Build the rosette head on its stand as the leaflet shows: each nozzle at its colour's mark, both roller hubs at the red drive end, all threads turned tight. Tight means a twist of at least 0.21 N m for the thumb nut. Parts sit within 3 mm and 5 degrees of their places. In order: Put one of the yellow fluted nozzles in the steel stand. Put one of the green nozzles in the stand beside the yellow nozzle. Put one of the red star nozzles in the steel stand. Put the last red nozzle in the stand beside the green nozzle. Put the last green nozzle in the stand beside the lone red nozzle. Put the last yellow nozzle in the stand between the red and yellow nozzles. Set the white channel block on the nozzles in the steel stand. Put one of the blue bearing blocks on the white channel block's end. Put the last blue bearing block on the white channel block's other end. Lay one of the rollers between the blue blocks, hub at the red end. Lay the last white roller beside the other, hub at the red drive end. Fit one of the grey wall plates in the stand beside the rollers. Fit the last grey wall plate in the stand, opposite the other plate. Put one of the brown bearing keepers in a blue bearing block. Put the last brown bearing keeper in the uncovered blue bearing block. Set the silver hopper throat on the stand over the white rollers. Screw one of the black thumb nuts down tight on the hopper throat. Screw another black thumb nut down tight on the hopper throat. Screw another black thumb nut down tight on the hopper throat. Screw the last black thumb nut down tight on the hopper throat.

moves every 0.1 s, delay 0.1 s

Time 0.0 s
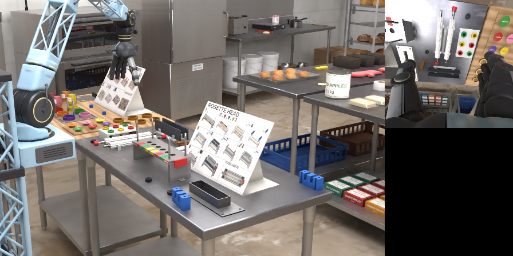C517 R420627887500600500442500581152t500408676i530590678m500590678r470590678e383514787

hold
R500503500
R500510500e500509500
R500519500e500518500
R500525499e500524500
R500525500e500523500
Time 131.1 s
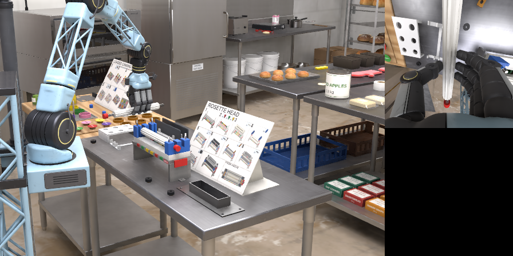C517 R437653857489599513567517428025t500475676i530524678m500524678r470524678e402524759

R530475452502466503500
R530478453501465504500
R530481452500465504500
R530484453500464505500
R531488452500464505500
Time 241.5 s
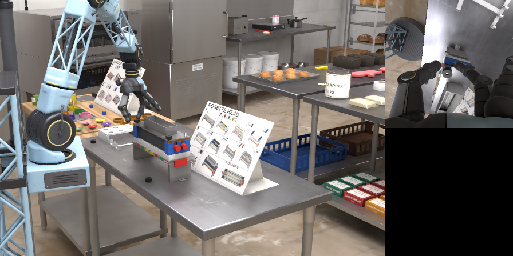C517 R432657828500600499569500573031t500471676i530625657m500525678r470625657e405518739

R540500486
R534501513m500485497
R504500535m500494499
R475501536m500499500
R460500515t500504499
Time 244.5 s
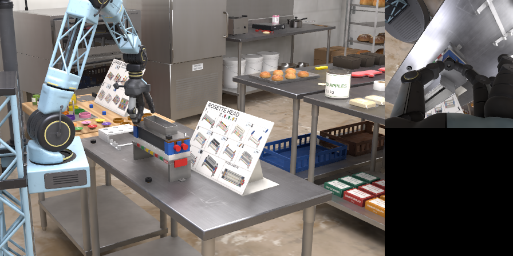C517 R438658824499600500535500594019t500478675i530612667m500520677r470612667e409518737

R500499500500520500500i500492505r500492505
R500499501500518500500i500492505r500492505
R500500501500513500500i500492504r500492504
R500500500500495500500
hold
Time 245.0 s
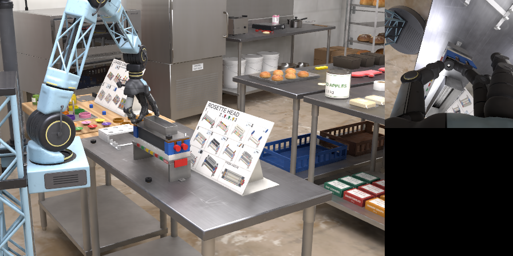C517 R437658824500600500558500581019t500478675i530599674m500520677r470599674e408518737

Ri500496501r500496502
hold
hold
R500499500500508500500
R500499500500514500500
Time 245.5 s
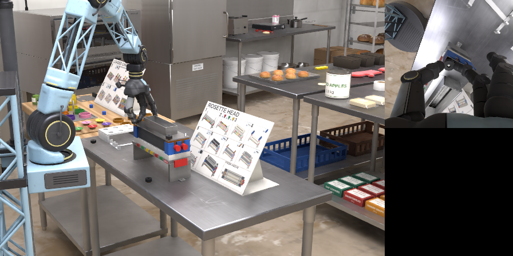C517 R437658824500600500551500586019t500478675i530594676m500520677r470595677e408518737

R500500500500518500500
R500500500500518500500
R500500500500496500500
hold
hold
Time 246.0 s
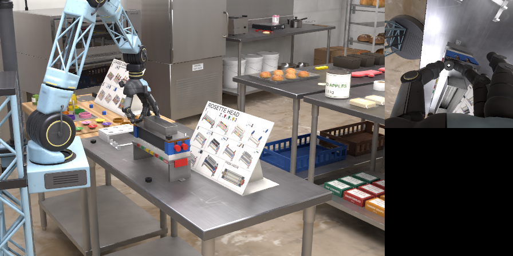C517 R437658824500600500565500576019t500478675i530594676m500520677r470595677e407518738

hold
hold
R500500500500506500500
R500500500500511500500
R500500500500509500500
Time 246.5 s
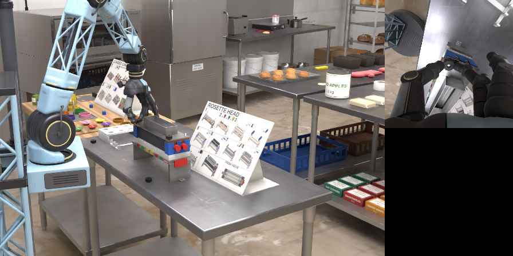C517 R437658824500600500565500576019t500478675i530594676m500520677r470595677e407518738

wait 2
Rt500519492m500470487
Rt500507498m500489497
Rt500499500m500500501
R500498500m500501500
R500491500t500499500
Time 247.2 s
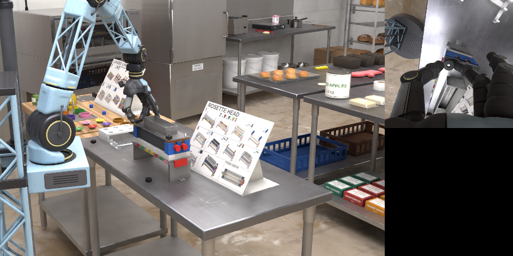C517 R437658824500600500567500574023t500475676i530594676m500522679r470595677e407518738

R500482498t500502500m500498499
R502472491500495500500t500499500i500504498m500500499r500504498
R505467481500489500500t500495500i500514493m500505500r500515492
R509466467500482500500t500490500i500517491m500510500r500522487
R511468456499476500500t500492500i500521488r500522486
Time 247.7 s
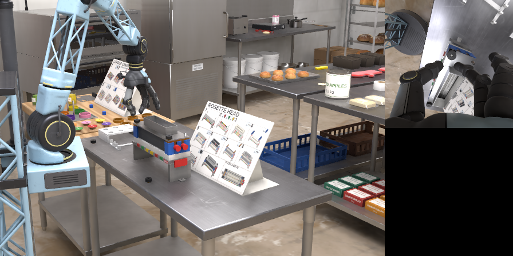C517 R439645818500600501556499583030t500472676i530605671m500525678r470607670e398513728

R512474451499473500500t500494500i500514491r500515489
R512480451499473501500i500512491r500509492
R512487451499472501500i500506494m500501500r500505496
R513492451499472500500i500508493
R513500450499472500500i500505496
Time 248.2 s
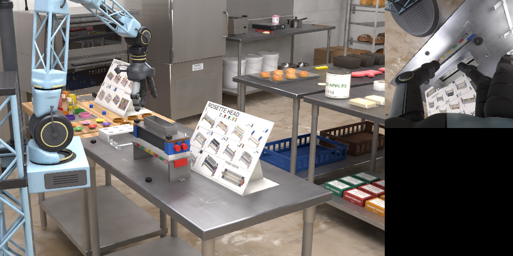C517 R445635793500600501511499599041t500466676i530619662m500531678r470620661e380510714

R513509449499472500500i500505496r500505496
R513521449499471500500i500502498
R512534454499472500500r500502498
R510547461499476499500i500502498r500501499
R508557470499484499500
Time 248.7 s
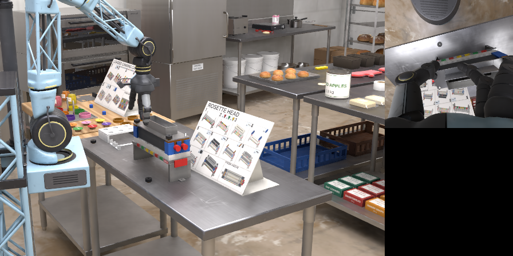C517 R451648770499600501464499593041t500466676i530622659m500531678r470624657e378509711

R506563477499492499500
R504566484
R503566489
R501560494
R500551497
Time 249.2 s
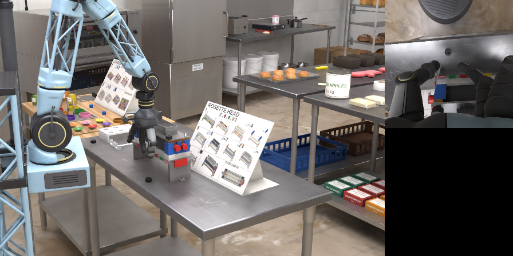C517 R452680761499600500458500591041t500466676i530623659m500531678r470625657e404514720

R500538500
R499525500
R499511501
R500503500
hold
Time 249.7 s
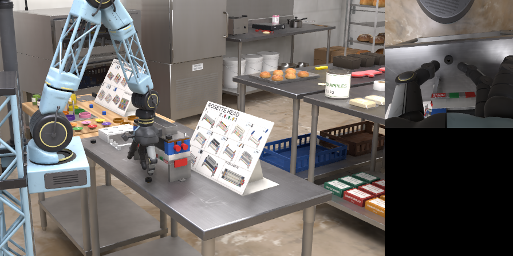C517 R452691761500600500458500591041t500466676i530623659m500531678r470625657e416518725

hold
R502506501500499500500
R503512501
R503520501
R502522501
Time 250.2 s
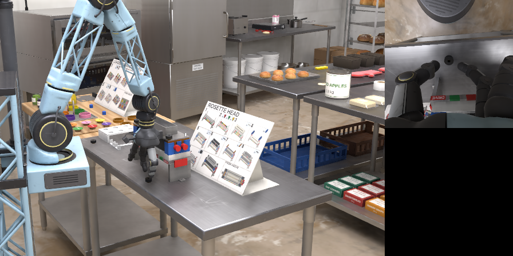C517 R453695761500600500457500590041t500466676i530623659m500531678r470625657e420520728

R500519500
R500512500500499500500
R500505500
hold
R500500500
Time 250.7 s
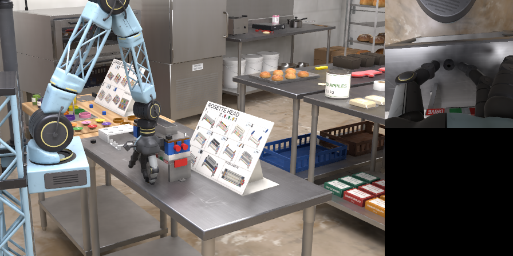C517 R453701762500600500456500590041t500466676i530623659m500531678r470625657e426523732

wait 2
Rt500503500i500502498m500497500
Rt500506500m500494500
Rt500510500m500490500
Rt500511500m500489500
Rt500501500m500498500
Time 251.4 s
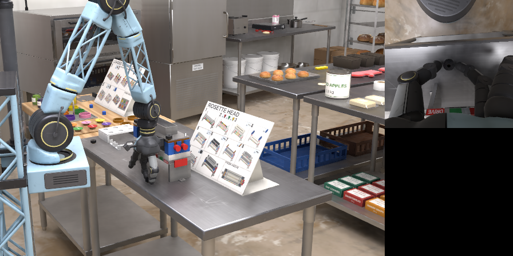C517 R453701762500600500456500590026t500474676i530622660m500523678r470625657e426523732

Rt500504499i500501499m500494498r500497503
Rt500507497i500497503m500488495r500493506
Rt500509497i500493506m500486495
R500495498t500510497i500491507m500487496r500492506
R500486496i500491506r500492506e487492489
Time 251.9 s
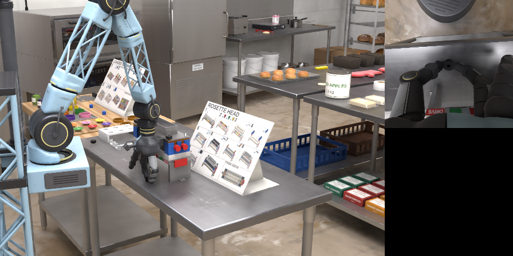C517 R453701761500600500456500590022t500475675i530616665m500521677r470618663e425523732

R501473489i500493505r500492506e475485477
R503461479t500508498i500494504r500492505e462479466
R506453472i500492505m500486495r500492505
R508448471i500495503r500492505
R510445476i500496502r500492505
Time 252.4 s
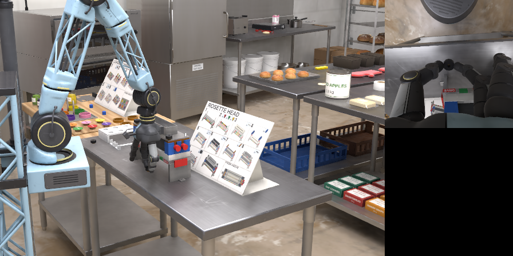C517 R455681751500600500456500590022t500476675i530604672m500521677r470606671e405514717

R512440485t500508497i500497501r500493504
R515436497
R517436514i500496502
R519440528499502501500i500495502r500498501
R520444538500509501500
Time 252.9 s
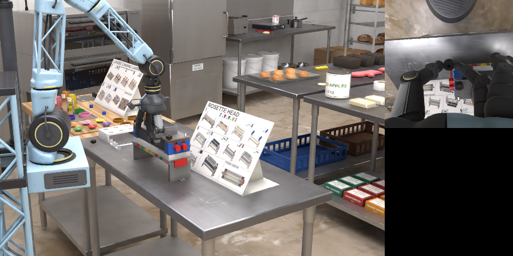C517 R463651753500600500457500590022t500476675i530600674m500521677r470599675e382510711

R521450540500515501500i500496502
R525462537500519500500
R530480532500521500500
R537504528500523501500
R539523524500523501500
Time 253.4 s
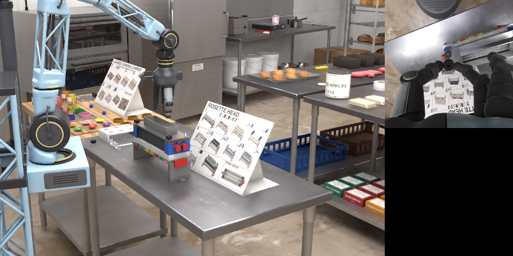C517 R476636769500600500488500599022t500476675i530596676m500521677r470598675e391511714

R538536520501522500500
R531538515501519499500
R522531510501514499500
R514522506501508499500
R507510503
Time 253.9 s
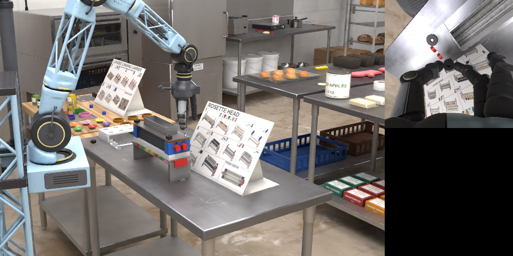C517 R490651776499600500516500599022t500476675i530596676m500521677r470598675e413516720

R502503501
R500500500500500499500
hold
hold
hold
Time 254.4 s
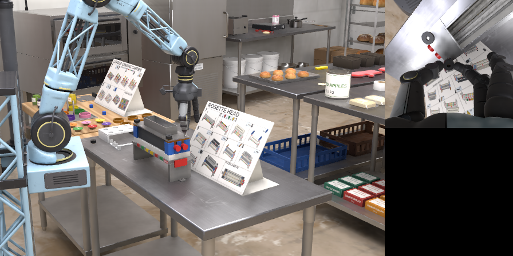C517 R491652776500600500517500599022t500476675i530596676m500521677r470598675e414516720

R499501500
R499504500
R499506500
R500506500
R500506500
R500506500
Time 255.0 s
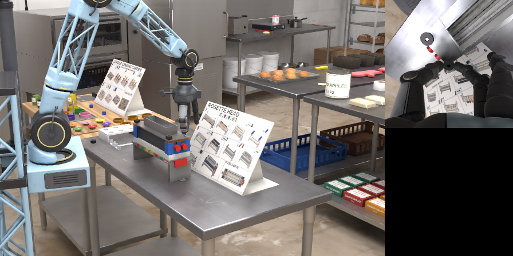C517 R490654777500600500517500599022t500476675i530596676m500521677r470598675e415517721

R500506499
R500506499
R500505500
hold
R500500500
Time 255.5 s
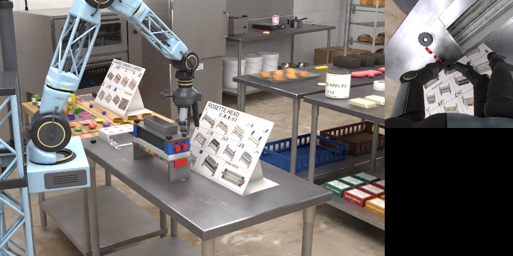C517 R491657777500600500517500599022t500476675i530596676m500521677r470598675e416517721

hold
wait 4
R499500500500513500500t500511496i500501499m500483494
R499500500500527500500t500519493i500503498m500471488r500501499
R499500500500535500500t500524490i500502499m500464482
R500500500500533500500t500518493i500501500m500472488r500500499
